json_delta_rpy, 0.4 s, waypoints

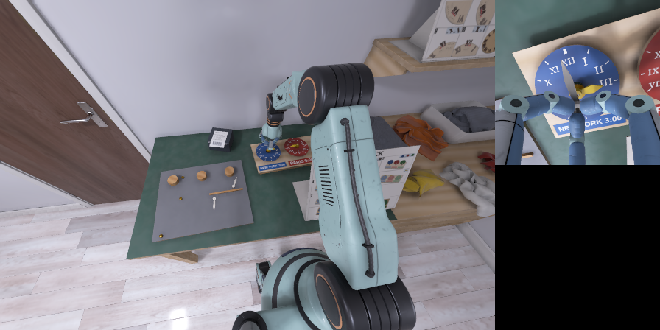R 581 18 90, 0 1 -100, -66 -75 -1, 8, tips 0 -12 132, 10 6 132, -11 6 132. Base. Head -7 56. Camera 40 201 734, 56 -7 -83, -13 -99 0

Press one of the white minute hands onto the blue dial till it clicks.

{"arm": {"position": {"x": 0.2, "y": 0.2, "z": -10.5}, "rotation": {"roll": -0.1, "pitch": -0.1, "yaw": 0.2}, "grip": 0.00, "thumb": {"thumb_x": 0.0, "thumb_y": 1.3, "thumb_z": -0.7}, "index": {"index_x": -3.8, "index_y": -1.6, "index_z": -2.4}, "middle": {"middle_x": 3.7, "middle_y": -1.7, "middle_z": -2.4}}, "base": {"forward": 0.5, "left": 0.0, "turn_left": 0.0}, "head": {"pan": -0.2, "tilt": -0.2}}
